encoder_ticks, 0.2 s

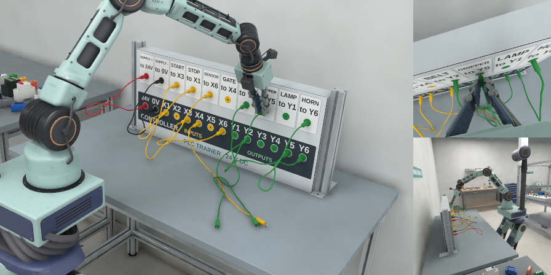R joints 8 34 -32 85 44 46 -54, 637 -272 252, 49 -2 -87, -6 -100 -1, 11. Torso joints 347. Base. Camera -714 -863 796, 79 46 -41, 52 -85 6
2137,2429,1689,3019,2552,2571,1437,11,347,0,0,2048

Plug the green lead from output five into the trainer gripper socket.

2140,2451,1695,2989,2561,2567,1445,0,347,0,0,2048
